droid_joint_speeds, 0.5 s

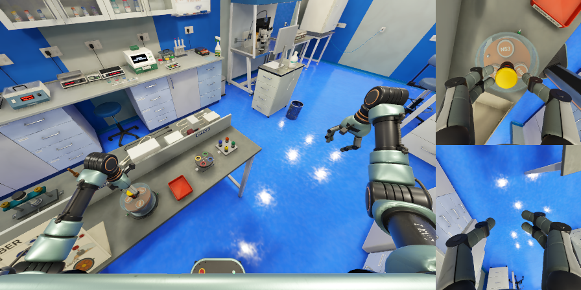R joints 44 39 72 32 -114 -41, 564 -527 333, 8 -2 -100, 88 46 6, 45, tips 0 -31 146, 12 30 147, -12 31 147. L joints 2 37 105 38 -104 73, 421 400 160, 0 0 -100, -44 -90 0, 47, tips 0 32 146, 12 -32 147, -12 -32 147. Torso joints 928. Base. Head 0 48. Camera 133 -1 808, 67 0 -75, 0 -100 0

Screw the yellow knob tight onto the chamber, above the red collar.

[0.00, 0.00, 0.00, 0.00, 0.00, 0.00, 0.64, 0.000, 0.000, 0.000, 0.000, 0.000, 0.000, 0.000, 0.000, 0.000, 0.02, -0.01, -0.02, -0.01, -0.01, 2.06, 0.62, 0.000, 0.000, 0.000, 0.000, 0.000, 0.000, 0.000, 0.000, 0.000, 0.000, 0.000, 0.000, 0.000, 0.00, 0.00]
